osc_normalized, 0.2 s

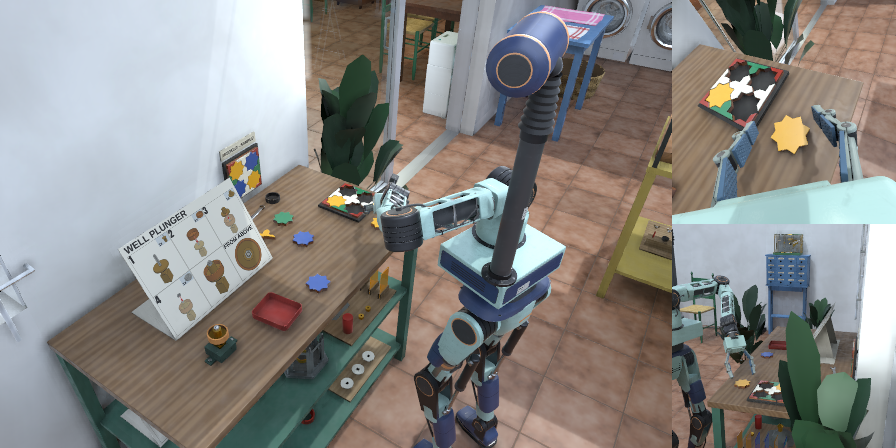R 476 38 65, 60 -38 -70, -54 -84 0, 94. Base. Camera -627 1073 1153, 63 -48 -61, -60 -80 0

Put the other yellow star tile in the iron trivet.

[0.034, -0.032, -0.086, 0.002, 0.003, -0.014, 0.03, 0.000, 0.000, 0.000]
